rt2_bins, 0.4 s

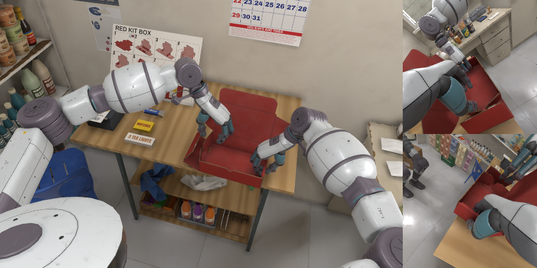R 778 -325 851, 0 -20 -98, -5 98 -20, 5, tips 30 72 142, 30 98 154, 6 97 155. L 792 -94 949, 1 9 -100, 4 100 9, 40, tips 21 -28 153, 29 -89 155, 6 -88 155. Base. Camera 75 -253 1720, 67 18 -72, 28 -96 2

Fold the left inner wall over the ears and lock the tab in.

0 128 128 128 128 128 128 255 128 128 128 128 128 128 128 128 128 129 148 128 73 130 128 95 128 139 128 128 117 128 128 117 128 128 128 128
